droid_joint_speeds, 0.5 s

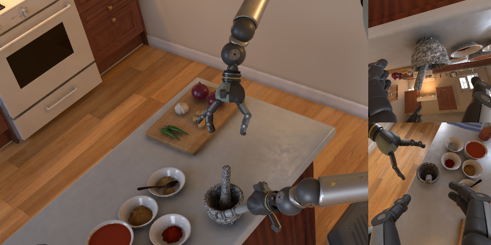R joints 115 6 -120 81 -30 18 -163, 644 144 265, 25 52 -81, 94 -33 8, 79, tips 0 -49 145, 23 47 147, 0 47 147, -23 102 129. L joints 42 67 -49 88 -41 15 -50, 644 332 125, 53 -60 -59, 82 53 20, 126, tips 0 93 133, 23 -88 138, 0 -88 137, -23 -88 138. Torso joints 854. Camera 668 1390 1374, 7 -76 -64, -98 7 -18

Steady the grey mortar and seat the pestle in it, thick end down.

[0.00, 0.00, 0.00, 0.01, 0.00, 0.00, 0.00, 0.37, 0.000, 0.000, 0.000, 0.000, 0.000, 0.000, 0.000, 0.000, 0.000, 0.000, 0.000, 0.000, 0.05, 0.18, 0.05, -0.05, -0.11, 0.21, -0.03, 0.00, 0.000, 0.001, 0.000, 0.000, -0.006, -0.003, 0.000, -0.006, -0.002, 0.000, -0.008, -0.004, 0.000]
